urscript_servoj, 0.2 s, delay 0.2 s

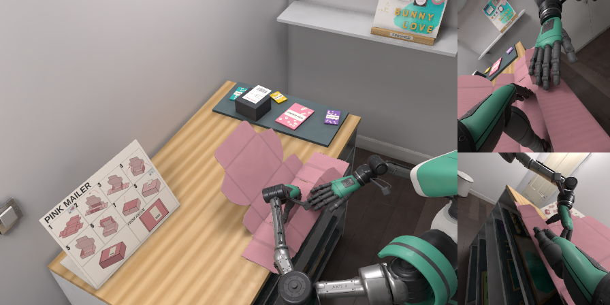R joints 42 29 -38 115 64 -61 -22, 472 33 846, 15 33 -93, 29 89 36, 30, tips 56 104 74, 27 143 97, 6 154 101, -13 148 93, -41 127 79. L joints 82 54 -67 95 99 -64 -35, 557 159 875, 4 -2 -100, -36 93 -3, 96, tips 14 12 122, 21 -106 124, 3 -107 125, -13 -107 121, -28 -104 102. Torso joints 172. Base. Camera -192 916 2173, 60 -41 -69, -63 -77 -8
servoj([0.7327, 0.5135, -0.6636, 2.0126, 1.1155, -1.0648, -0.3837]) # right
rq_move(175) # right
set_thumb([0.056, 0.104, 0.074]) # right
set_index([0.027, 0.143, 0.097]) # right
set_middle([0.006, 0.154, 0.101]) # right
set_ring([-0.013, 0.148, 0.093]) # right
set_little([-0.041, 0.127, 0.079]) # right
servoj([1.4385, 0.9507, -1.1694, 1.6632, 1.7288, -1.1149, -0.6116]) # left
rq_move(0) # left
set_thumb([0.014, 0.012, 0.122]) # left
set_index([0.021, -0.106, 0.124]) # left
set_middle([0.003, -0.107, 0.125]) # left
set_ring([-0.013, -0.107, 0.121]) # left
set_little([-0.028, -0.104, 0.102]) # left
set_torso([0.172])
set_base([0.000, 0.000, 0.0000])

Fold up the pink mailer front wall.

servoj([0.7530, 0.5277, -0.6520, 2.0360, 1.1529, -1.1140, -0.3630]) # right
rq_move(177) # right
set_index([0.027, 0.142, 0.097]) # right
set_middle([0.004, 0.153, 0.101]) # right
set_ring([-0.018, 0.143, 0.100]) # right
set_little([-0.041, 0.124, 0.082]) # right
servoj([1.4358, 0.9287, -1.1934, 1.6378, 1.7099, -1.1330, -0.6067]) # left
rq_move(20) # left
set_thumb([0.015, 0.008, 0.123]) # left
set_index([0.021, -0.105, 0.124]) # left
set_middle([0.003, -0.100, 0.127]) # left
set_ring([-0.013, -0.106, 0.122]) # left
set_little([-0.028, -0.105, 0.103]) # left
set_torso([0.171])
set_base([0.000, 0.000, 0.0008])
